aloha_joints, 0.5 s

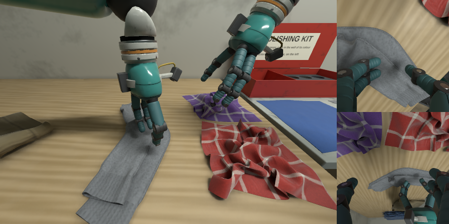R joints 62 49 -39 96 90 -84 -129, 484 -110 948, -1 48 -88, -100 0 1, 125, tips 0 -72 146, 12 71 146, -12 71 147. L joints 83 39 -76 100 -94 82 -72, 402 40 870, -9 -4 -100, -86 -50 10, 42, tips 0 30 145, 12 -29 147, -12 -29 147. Torso joints 480. Base. Head 0 33. Camera 197 0 1055, 84 0 -54, 0 -100 0
[1.454, 0.676, -1.331, 1.751, -1.639, 1.433, -1.258, 0.33, 0.000, 0.030, 0.145, 0.012, -0.029, 0.147, -0.012, -0.029, 0.147, 1.082, 0.860, -0.682, 1.676, 1.567, -1.471, -2.251, 0.99, 0.000, -0.072, 0.146, 0.012, 0.071, 0.146, -0.012, 0.071, 0.147, 0.480, 0.000, 0.000, 0.000, 0.000, 0.576]

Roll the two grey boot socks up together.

[1.489, 0.718, -1.305, 1.626, -1.606, 1.464, -1.414, 0.36, 0.000, 0.032, 0.145, 0.012, -0.031, 0.147, -0.012, -0.031, 0.147, 1.082, 0.860, -0.682, 1.676, 1.567, -1.471, -2.251, 0.99, 0.000, -0.072, 0.145, 0.012, 0.071, 0.147, -0.012, 0.070, 0.147, 0.480, 0.000, 0.000, 0.000, 0.000, 0.576]
